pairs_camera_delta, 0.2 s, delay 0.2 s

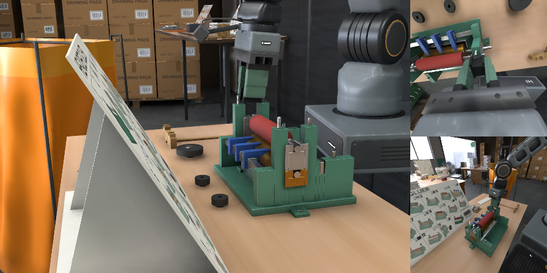R 85 -86 891, -8 97 23, -23 -24 94, 24. Base. Camera 297, -3 -97 -25

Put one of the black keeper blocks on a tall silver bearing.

position x=+1 y=+2 z=+1 rotation rx=+0.1 ry=-0.1 rz=+0.2 grip=-11 | base forward=+0 left=+0 turn_left=+0.0
